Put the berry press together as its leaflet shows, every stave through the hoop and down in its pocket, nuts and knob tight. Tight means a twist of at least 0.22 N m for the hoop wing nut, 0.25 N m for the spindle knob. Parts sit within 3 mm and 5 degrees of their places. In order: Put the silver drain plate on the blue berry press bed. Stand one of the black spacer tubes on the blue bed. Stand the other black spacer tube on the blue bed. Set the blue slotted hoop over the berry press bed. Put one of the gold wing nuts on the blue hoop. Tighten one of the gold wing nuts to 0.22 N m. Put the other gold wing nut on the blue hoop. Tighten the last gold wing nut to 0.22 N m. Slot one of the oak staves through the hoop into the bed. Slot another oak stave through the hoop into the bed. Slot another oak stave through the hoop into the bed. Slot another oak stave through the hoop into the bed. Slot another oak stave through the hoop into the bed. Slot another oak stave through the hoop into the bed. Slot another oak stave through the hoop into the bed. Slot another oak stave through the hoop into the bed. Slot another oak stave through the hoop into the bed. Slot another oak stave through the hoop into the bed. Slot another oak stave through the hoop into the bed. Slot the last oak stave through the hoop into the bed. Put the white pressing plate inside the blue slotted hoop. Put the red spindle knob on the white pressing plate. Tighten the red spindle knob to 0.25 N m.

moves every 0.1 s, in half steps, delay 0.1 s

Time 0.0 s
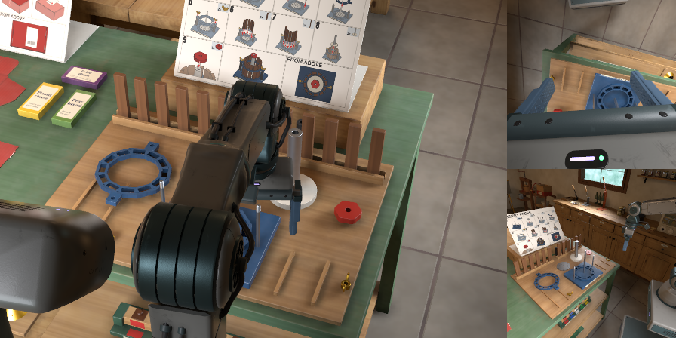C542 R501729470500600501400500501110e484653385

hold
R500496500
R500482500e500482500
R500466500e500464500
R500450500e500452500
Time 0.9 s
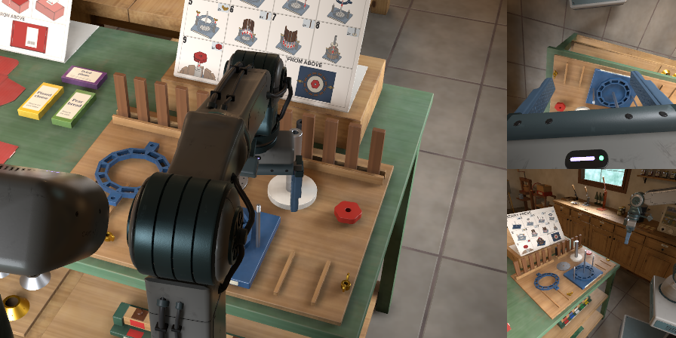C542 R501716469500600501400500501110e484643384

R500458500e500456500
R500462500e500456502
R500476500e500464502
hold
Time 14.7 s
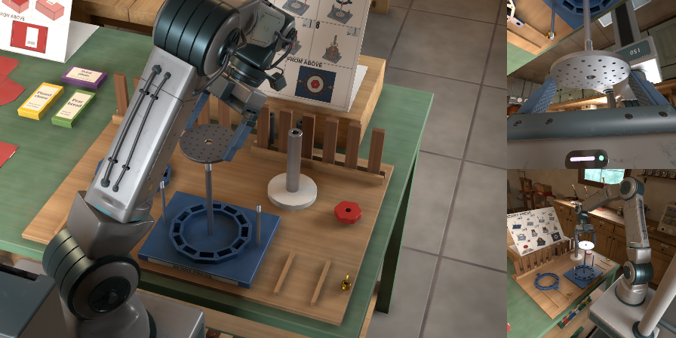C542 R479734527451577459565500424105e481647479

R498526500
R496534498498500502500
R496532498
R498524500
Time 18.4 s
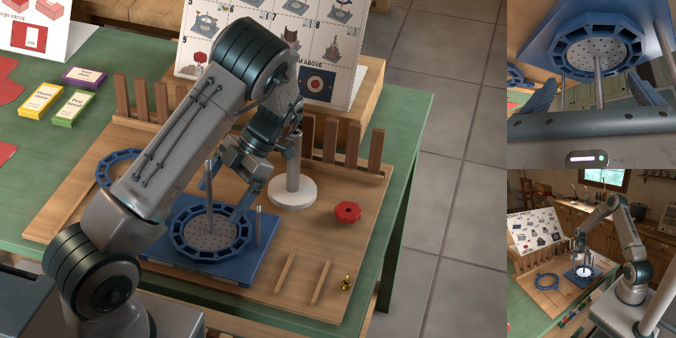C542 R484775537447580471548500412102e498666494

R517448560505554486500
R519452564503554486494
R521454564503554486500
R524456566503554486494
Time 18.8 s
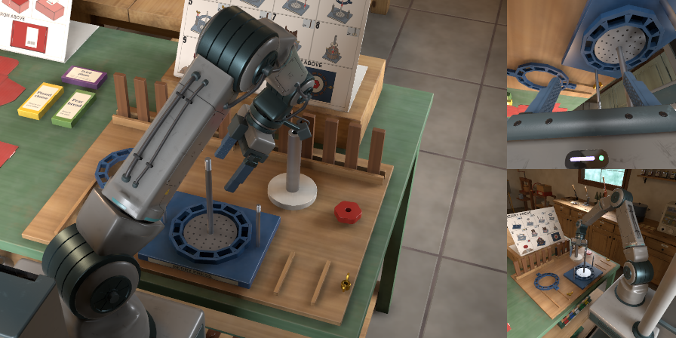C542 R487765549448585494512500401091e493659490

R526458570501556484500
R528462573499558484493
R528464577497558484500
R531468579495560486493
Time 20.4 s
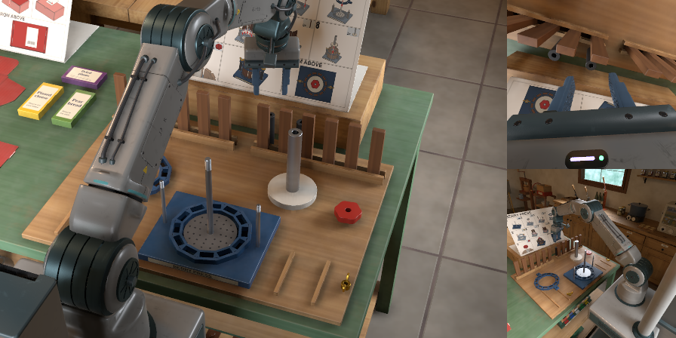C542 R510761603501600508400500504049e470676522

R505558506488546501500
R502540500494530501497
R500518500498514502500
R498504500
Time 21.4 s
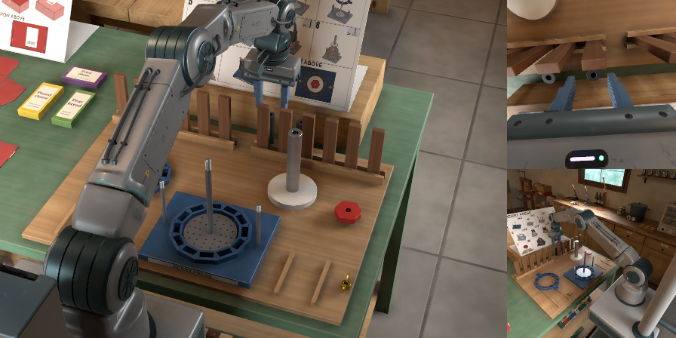C542 R511771604501600500406501534046e470690529

R496556502
R498550502
R500532498
R500514498
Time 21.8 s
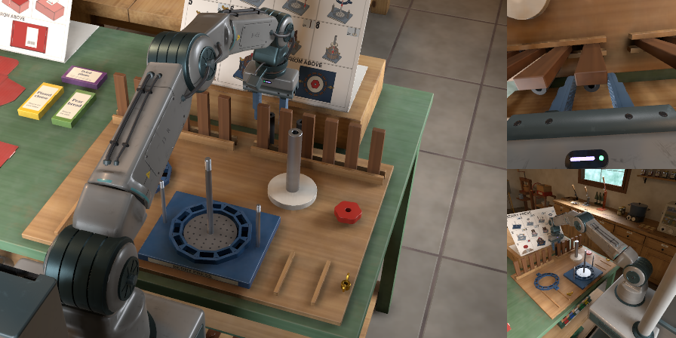C542 R510781605501600500406501534046e471694531

R500502500
R500500500
R500500500500500500466
hold
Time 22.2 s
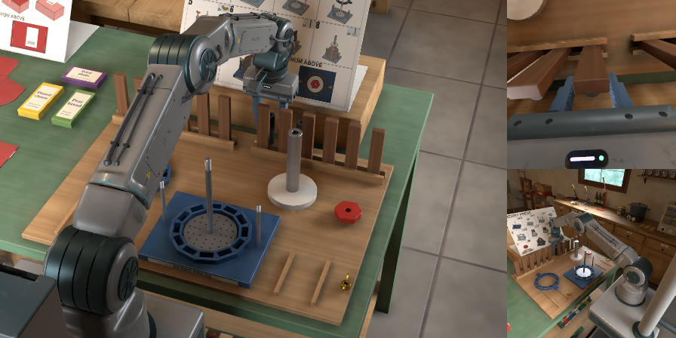C542 R510783605501600500406501534043e471695531

hold
hold
R500486500
R500464500
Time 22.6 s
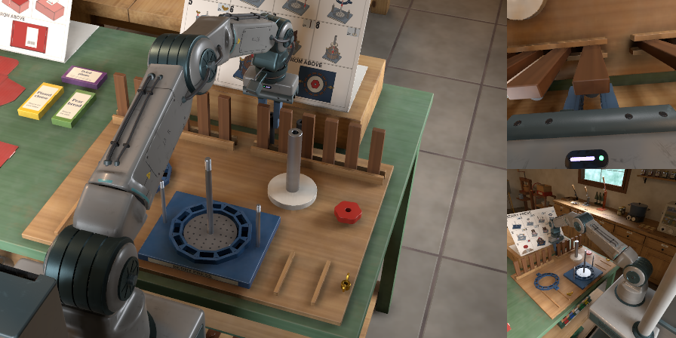C542 R510783605501600500406501534020e471695531

R500438500
R500420500
R500402500502500500500
R500390498502498500500
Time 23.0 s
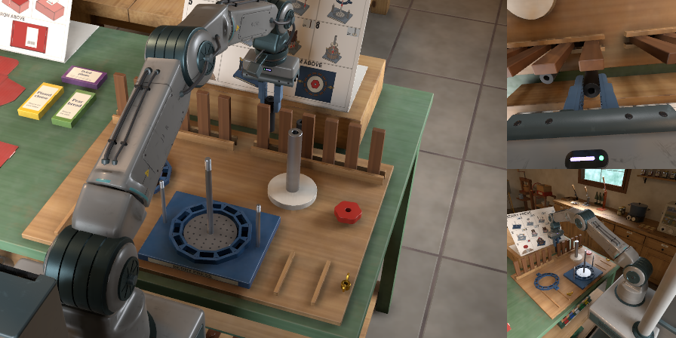C542 R510767605501600501406501534020e470687528

R501382492504496498500
R499382484506492497500
R499386470506490497500
R496392451504490498500
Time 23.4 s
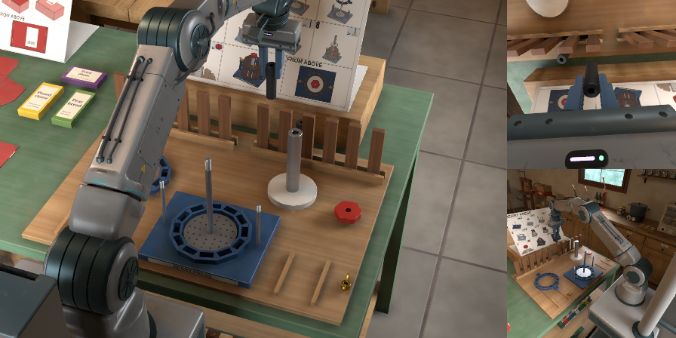C542 R510743601503600505404501529020e468674521

R496410429502490498500
R494430409502490498500e469404421
R491456393500490500500e467410415
R490482385498492502500
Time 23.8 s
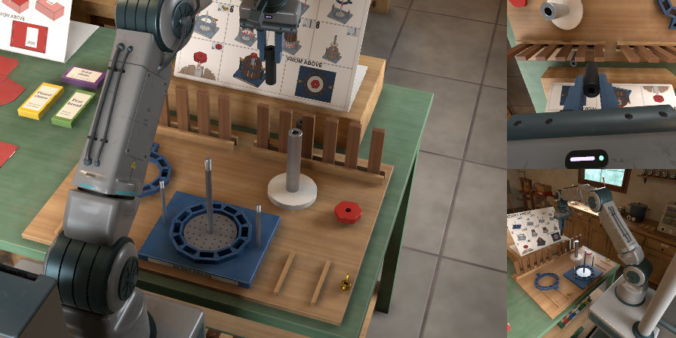C542 R508728584503600507402501522020e462655506

R492504381496492502500
R492518381496492502500
R490526383496492502500
R490532385496494502500
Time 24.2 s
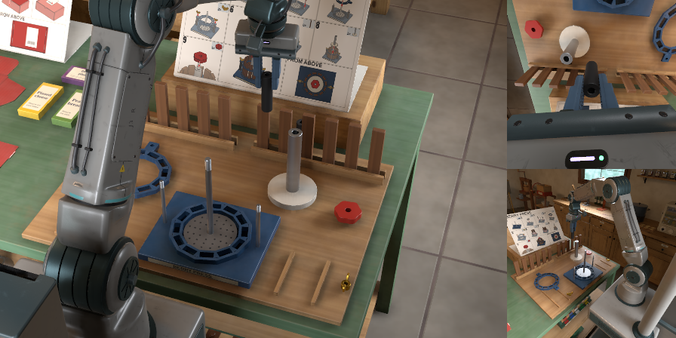C542 R507730563502600506402501517020e459645493

R492534385494494501500
R492534385494494501500
R492536387496492502500
R491540389496492500500
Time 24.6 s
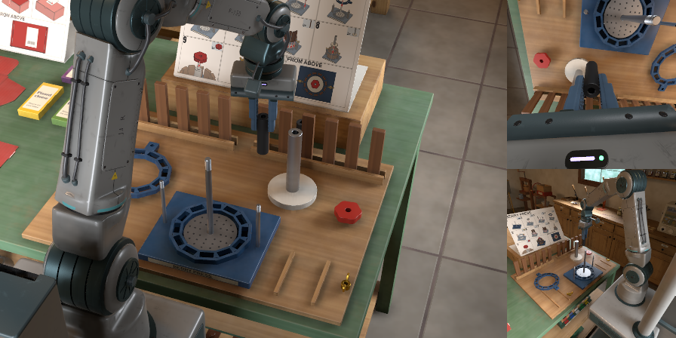C542 R505737540501600503401501513020e456638479

R492540403496494500500
R494536429496496502500
R496526457
R498514482
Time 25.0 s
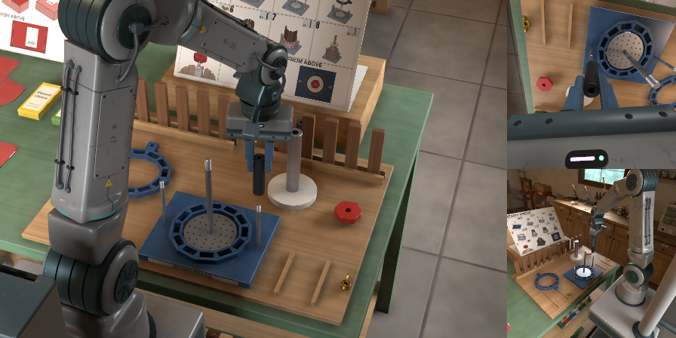C542 R503745522500600501400500509020e454635470

hold
hold
hold
hold
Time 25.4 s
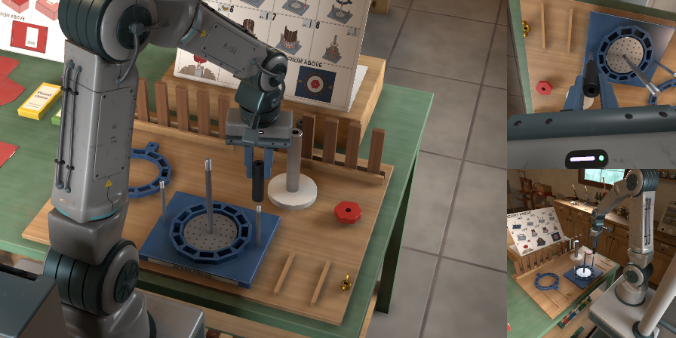C542 R503746521500600500400500509020e455635469

R502510500
R502522500500500498500
R502524500
R500516500
R500512500
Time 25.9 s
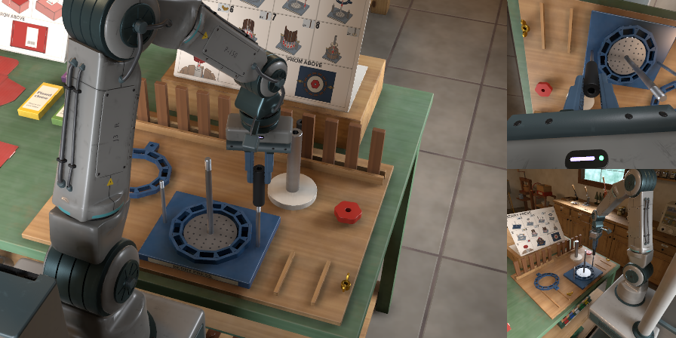C542 R503750521501600500400501509020e456636471

R500510500
R500506500
hold
hold
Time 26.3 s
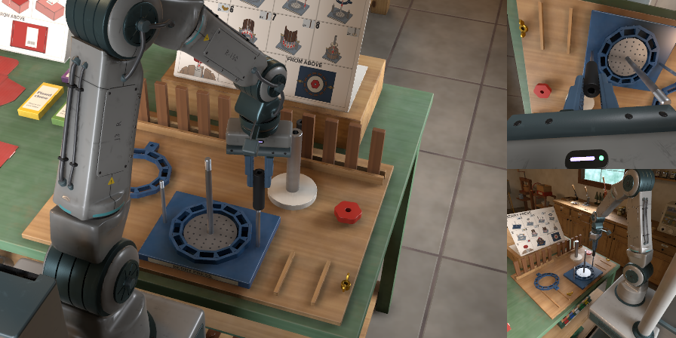C542 R503752521501600500400501509020e456636472

R500526500
R500552500
R500582500
R500592500
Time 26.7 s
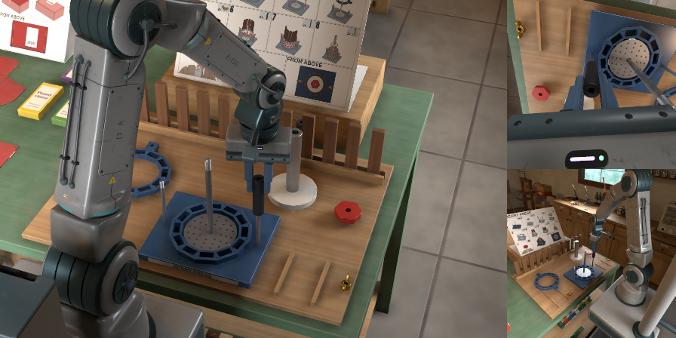C542 R503757521501600500400501509020e458637475

R500586500
R500568500
R500548498
R500534500
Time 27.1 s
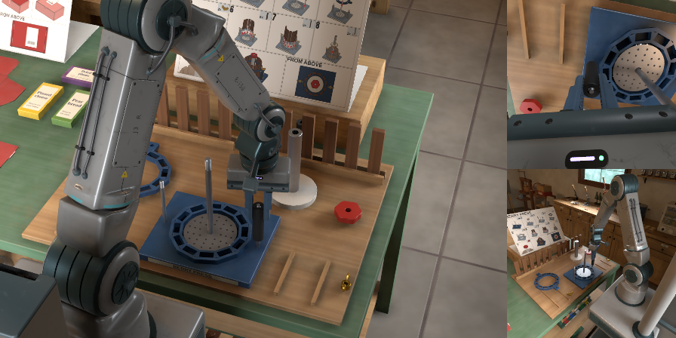C542 R503774521501600500400501509020e465643486

R500518500
hold
hold
R500500500500500500516
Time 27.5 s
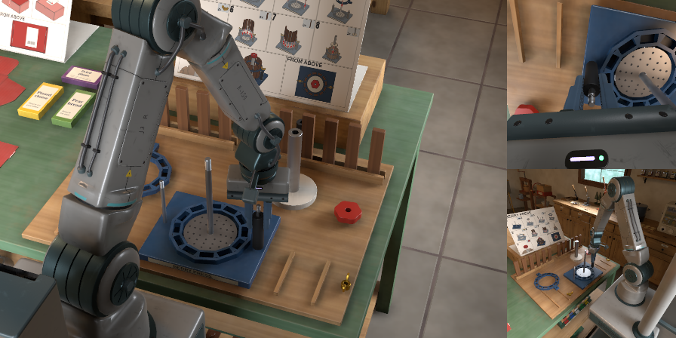C542 R503778521501600501400501509020e467645489

hold
hold
hold
R500496500
R500478500
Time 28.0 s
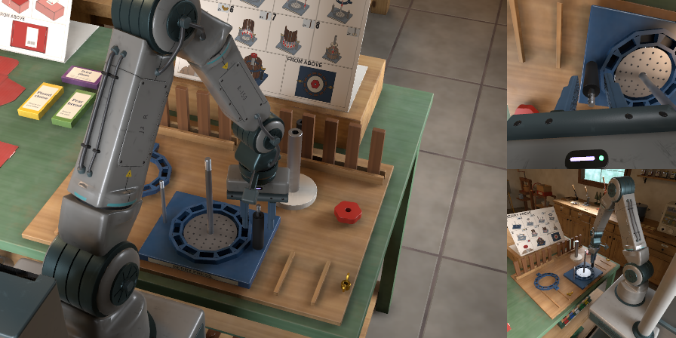C542 R503778521501600501400501509036e467645489

R502458502
R507440517
R511434535500504500503
R517430558498506500500e476494498
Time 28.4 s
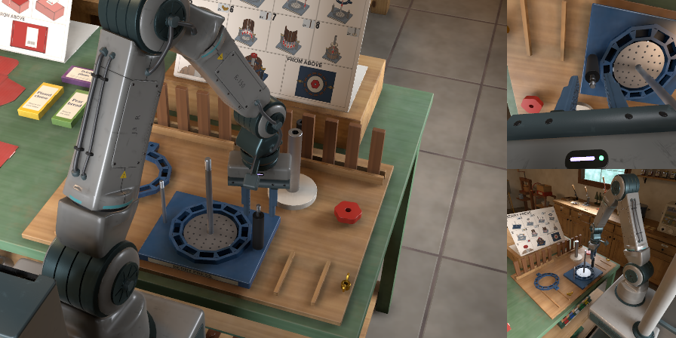C542 R505767524501600501400501509039e463642484

R522430572498508500500e483502511
R525434584500506502500e492510523
R526440591500508502500e501516532
R528450597500508500500
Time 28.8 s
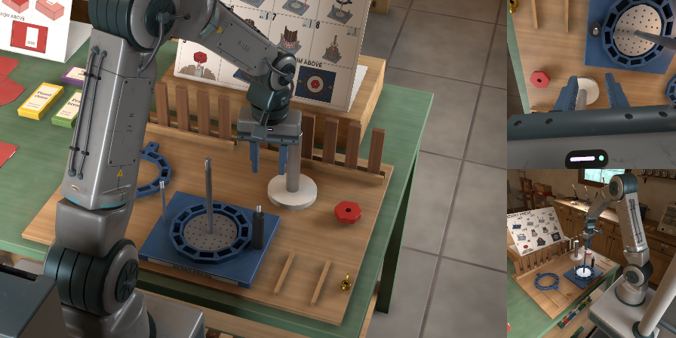C542 R509753540500600500401500515039e460643488

R530460601500508500503
R531472603502508500500
R533482605502508500500
R533492607500506500500
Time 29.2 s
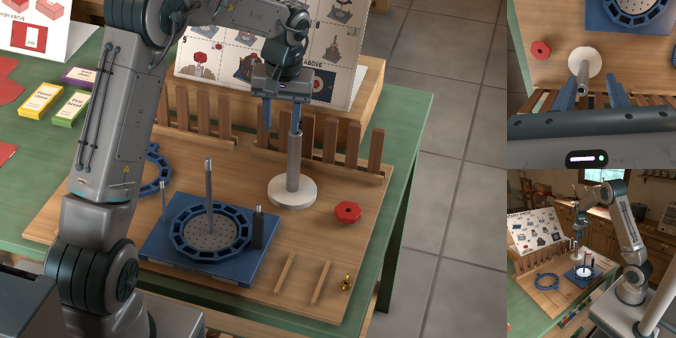C542 R516747561500600500402500520042e464651500

R533502607500506500500
R533514605502508500500
R531526603502510500504
R530544597502510498500
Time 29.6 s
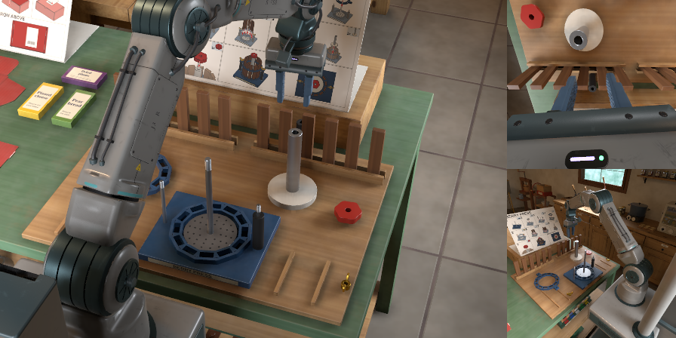C542 R522749582500600500403500526046e472667514

R527562587502508498500
R521580566502508500500
R516588546502508500500
R508580525502508500500
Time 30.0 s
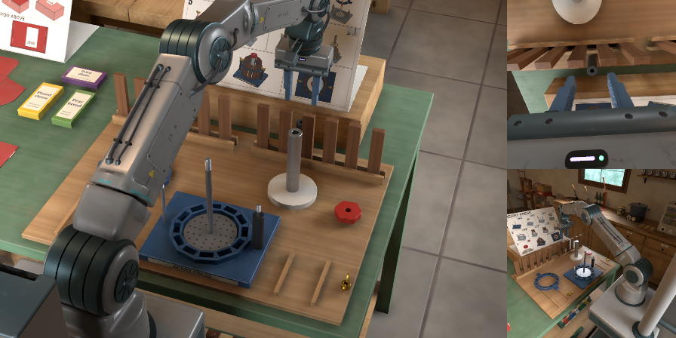C542 R526761596500600500405500531046e477683523

R503560512
R500530504
R502510500
R500500500
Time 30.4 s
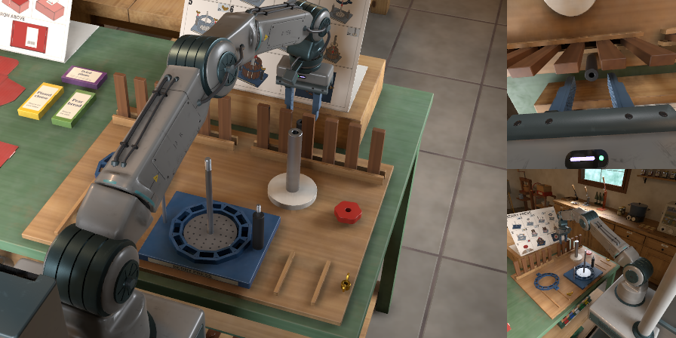C542 R527772598500600501406500533046e479693527

hold
R500504500
R500520500
R500540500
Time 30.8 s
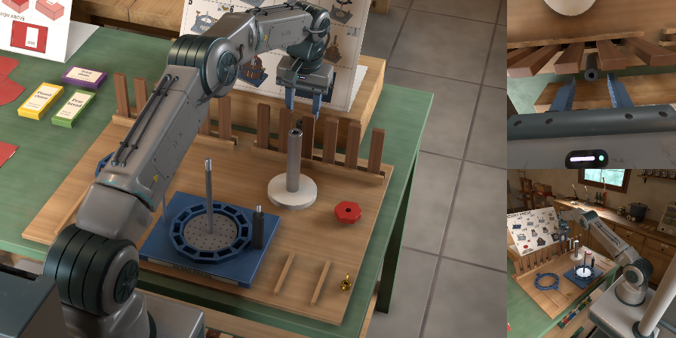C542 R527773598500600501406500533046e479693527

R500552500
R500550500
R500532500
hold
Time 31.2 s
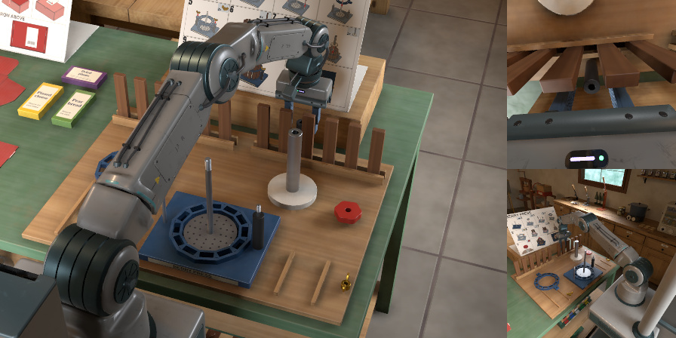C542 R527783598500600501406500533046e480697528

R500502500
R500500498500500500466
R500500500
hold
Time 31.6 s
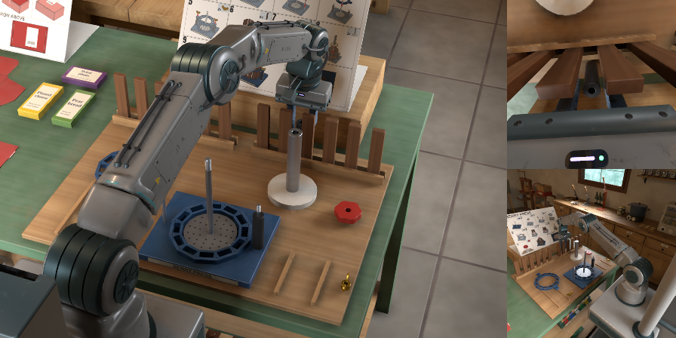C542 R527783598500600501406500533021e480698528

hold
R500496498
R500476498
R500452500
R500432500500500498500
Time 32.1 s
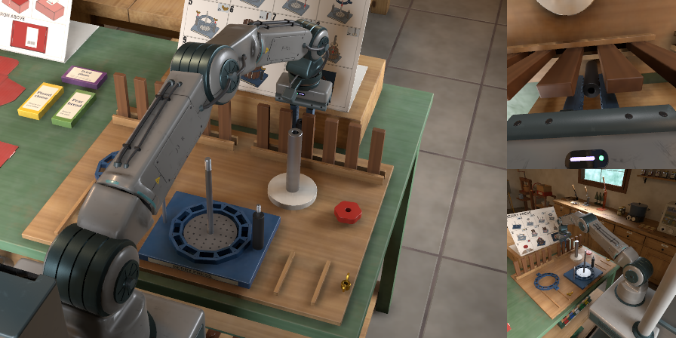C542 R527780598500600501406500533020e480695528

R500424500502498498500
R496408498504494496500
R494392496506490495500
R487384491506488495500e470426471
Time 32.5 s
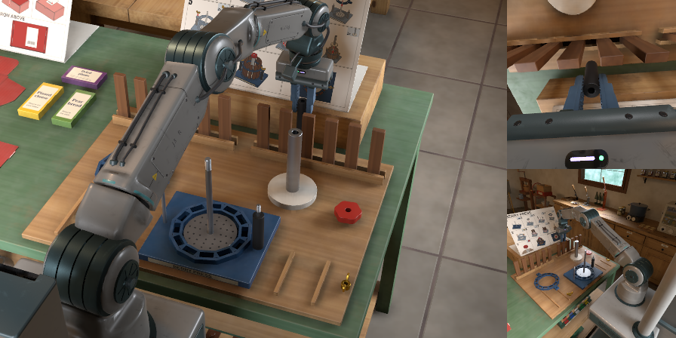C542 R527763598502600503405501531020e477684524

R481386484506488495500e467424467
R472390476506488497500e461418459
R461396467506486497500e460412448
R446410453504484496500
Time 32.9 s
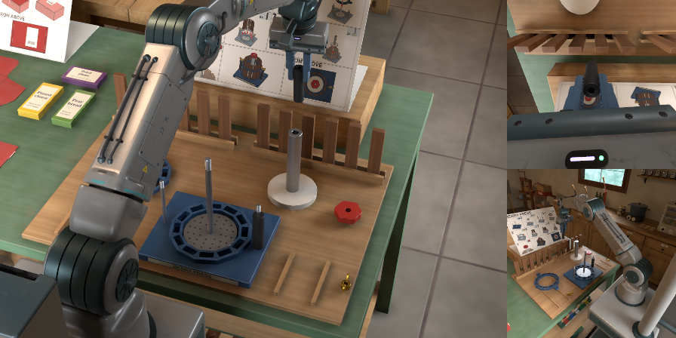C542 R523743595505600508403503524020e472672518

R432428444502484498500
R423452433500486500500
R416472427498486502500
R412494422496486502500
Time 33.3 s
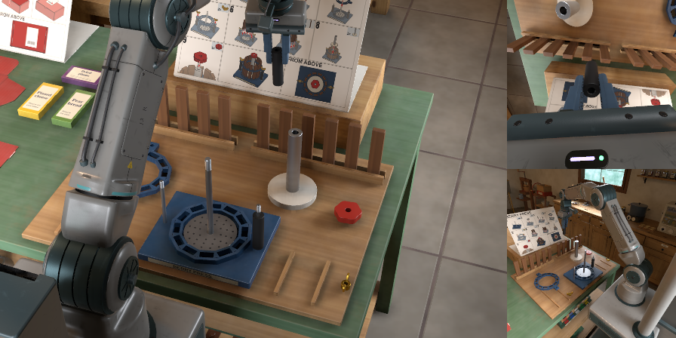C542 R508727582505599511401504512020e459650500

R412508422496488502500
R412522422494490501500
R414530422494490503500
R414534424494490503500
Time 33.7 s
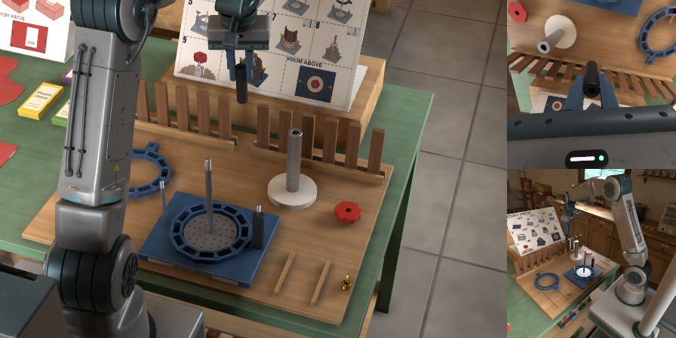C542 R490730567504600509400504504020e451640486

R416534425494490503500
R416534425492490501500
R416534425492490501500
R418536427494490501500
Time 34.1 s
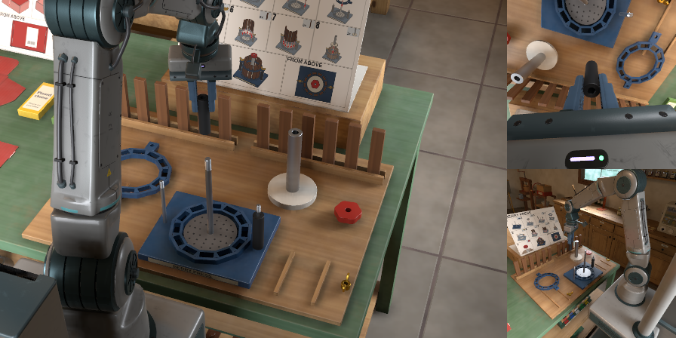C542 R475736553502600505400502497020e447637477

R424538431494492501500
R438538445496492502500
R457532462496494502500
R480520480
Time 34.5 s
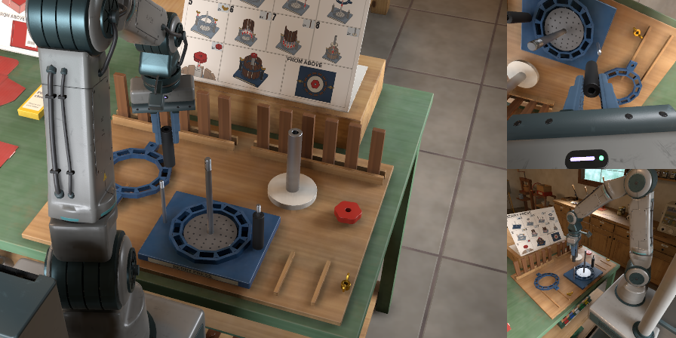C542 R458745539501600501400501490020e443634468

hold
hold
hold
R500510500
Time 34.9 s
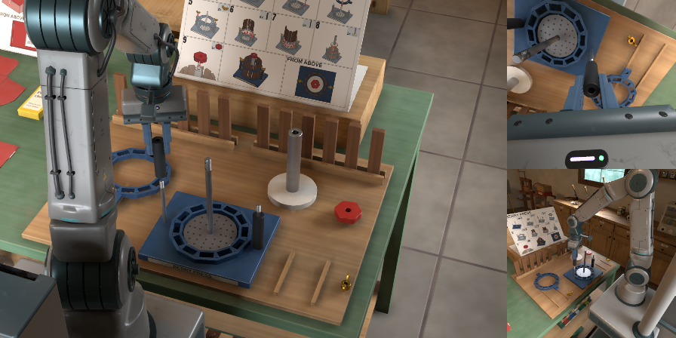C542 R457746537501600500401501490020e443634469

R500522500502500500500
R500524500
R500516500
R500510500
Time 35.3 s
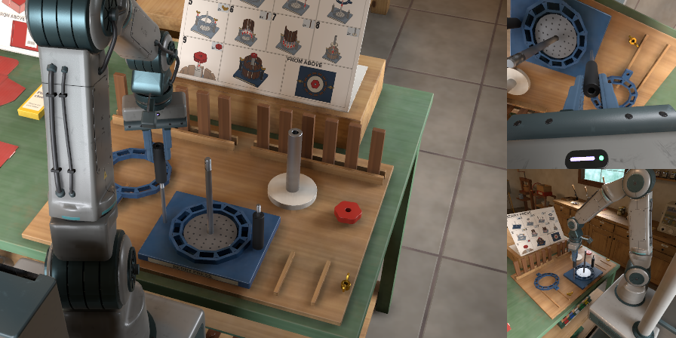C542 R457750537500600501401501490020e443635471

R500510500
hold
hold
R500500500
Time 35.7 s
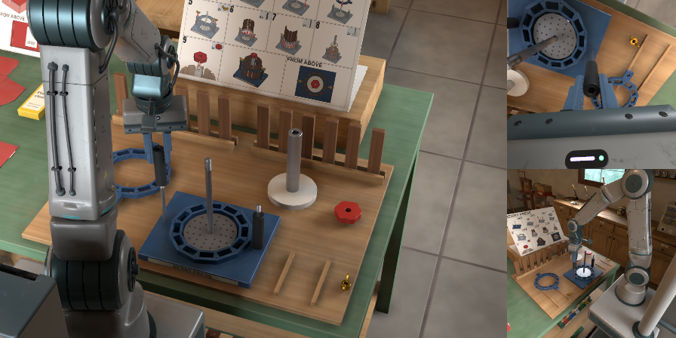C542 R457752537500600501401501490020e443635472

hold
R500504500
R500524500
R500550500
R500578500
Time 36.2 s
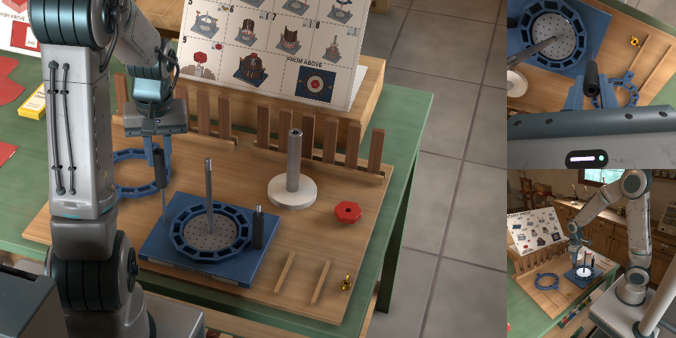C542 R457757537500600501401501489020e443636476

R502592500
R500586500
R500570500
R500548500
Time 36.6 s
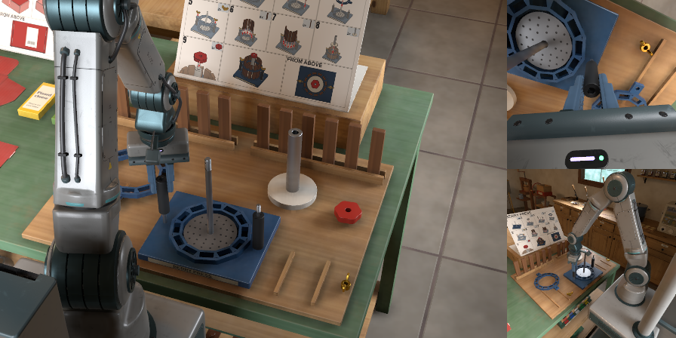C542 R457772538500600501401501489020e444640487

R500534500e498516528
R500516500e497508514
Re498502504
R500500500
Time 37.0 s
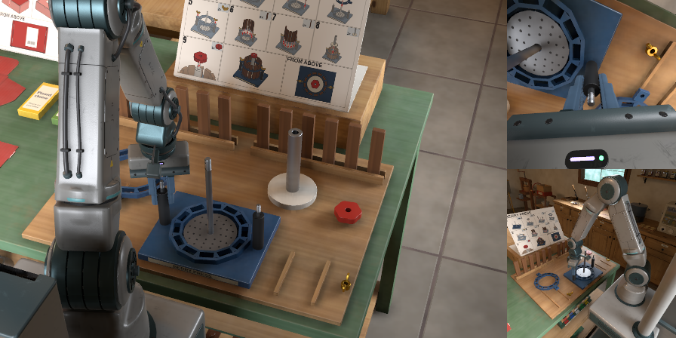C542 R457778538500600501401501490020e445644493

hold
R500500500500500500516
hold
hold
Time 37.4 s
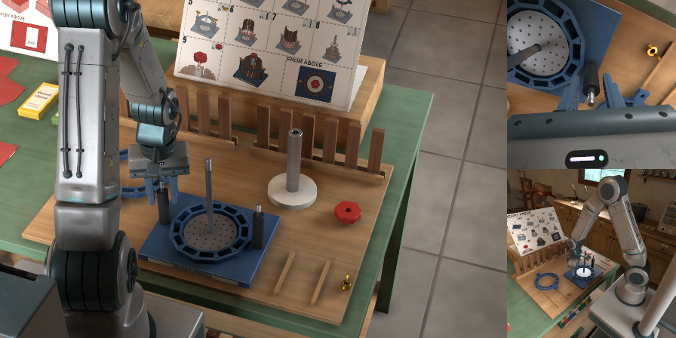C542 R457778537500600501401501490036e445644493

hold
R500496500
R500480500
R500460500500502500500
R497444508498512500503
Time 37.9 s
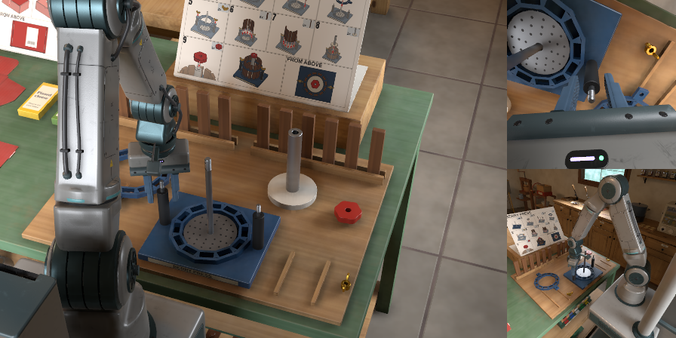C542 R457776538500600501401501490036e444643492

R494444520498526500506
R490474549496542502500
R485510577494554501500
R482542591494554501500
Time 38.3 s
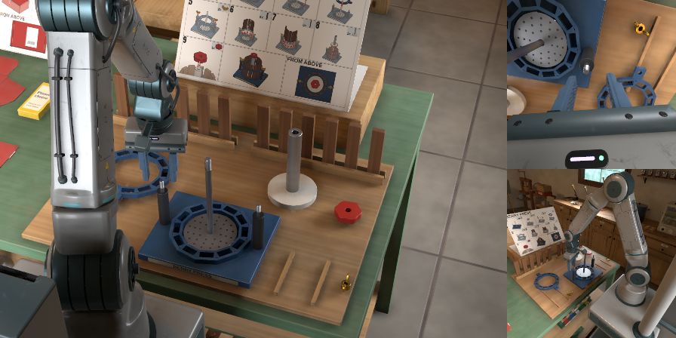C542 R455768544500600499401500511042e442641488

R480556589496546502503
R483562579498542502500
R486564571498540502500
R487558553498532502500
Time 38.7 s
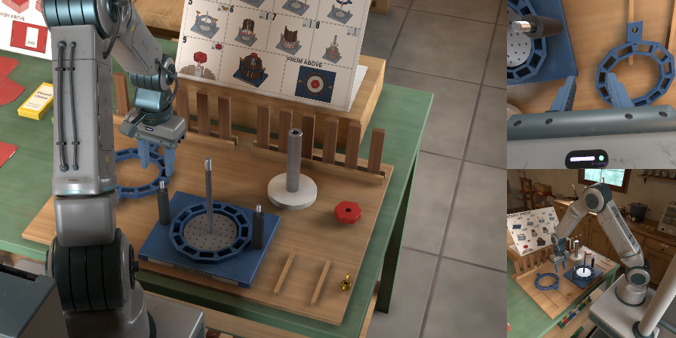C542 R451780563498600496411500547045e437656510

R491544533500524500500
R497524516
R499508506500504500500
hold
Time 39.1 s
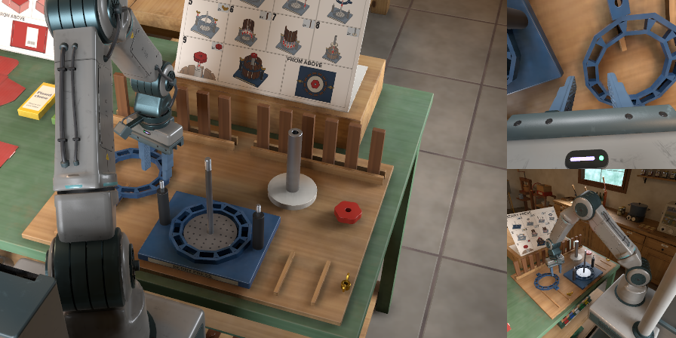C542 R450787568497600496417500556045e436661515

hold
hold
hold
R500516500502500500500
R502534500
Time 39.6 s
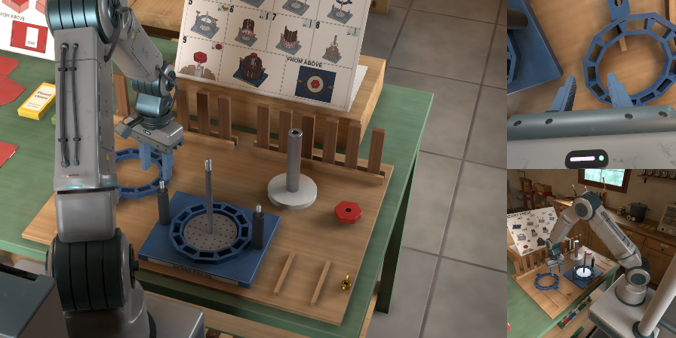C542 R450787568497600495417500556045e436661515

R500542498
R500538500
R500524500
R502512500500500500470
